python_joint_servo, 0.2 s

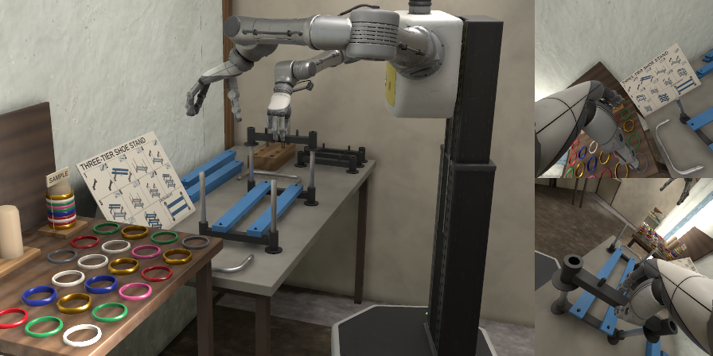R joints 27 76 -45 135 79 -48 -18, 455 -241 231, 0 1 -100, 26 96 1, 17, tips 16 33 134, 27 66 135, 7 66 135, -12 47 60. L joints 72 90 -67 109 -97 50 -151, 595 321 434, 7 -2 -100, -97 25 -7, 104, tips 9 10 133, 25 -112 135, 6 -113 135, -11 -113 131. Torso joints 743. Base. Camera 355 2009 809, 6 -95 -31, -100 -7 0
right.servo_j([0.471, 1.320, -0.789, 2.350, 1.380, -0.846, -0.308])
right.gripper.move(0.017)
right.move_thumb(0.016, 0.033, 0.134)
right.move_index(0.027, 0.066, 0.135)
right.move_middle(0.007, 0.066, 0.135)
right.move_ring(-0.012, 0.047, 0.060)
left.servo_j([1.261, 1.570, -1.166, 1.910, -1.699, 0.871, -2.639])
left.gripper.move(0.104)
left.move_thumb(0.009, 0.010, 0.133)
left.move_index(0.025, -0.112, 0.135)
left.move_middle(0.006, -0.113, 0.135)
left.move_ring(-0.011, -0.113, 0.131)
torso.move(0.743)
base.move(0.000, 0.000, 0.000)

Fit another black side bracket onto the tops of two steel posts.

right.servo_j([0.464, 1.311, -0.795, 2.342, 1.368, -0.842, -0.313])
right.gripper.move(0.002)
right.move_thumb(0.013, 0.055, 0.126)
right.move_index(0.024, 0.054, 0.132)
right.move_middle(0.007, 0.057, 0.131)
right.move_ring(-0.011, 0.046, 0.061)
